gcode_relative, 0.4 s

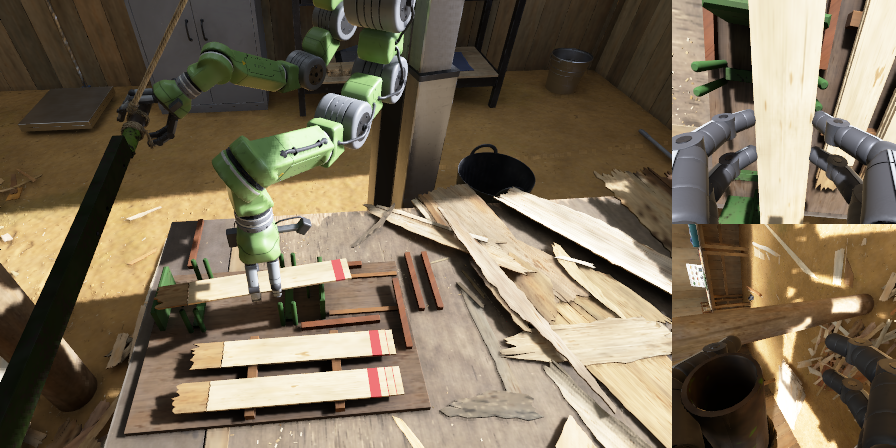R 611 -11 914, 87 3 -50, -50 -2 -87, 73, tips 18 -45 147, 18 44 146, -18 44 146, -18 -44 146. L 396 495 835, 1 1 -100, 11 99 1, 45, tips 18 31 146, 18 -31 147, -18 -31 146, -18 31 147. Base. Camera 413 994 1438, -21 -69 -69, -95 30 0

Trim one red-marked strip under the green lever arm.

T1 G91 G1 X-0.2 Y-0.6 Z-11.3 A0.0 B0.0 C0.0 S73.1
T2 G91 G1 X16.8 Y-88.8 Z-0.1 A-0.1 B0.3 C6.2 S30.5
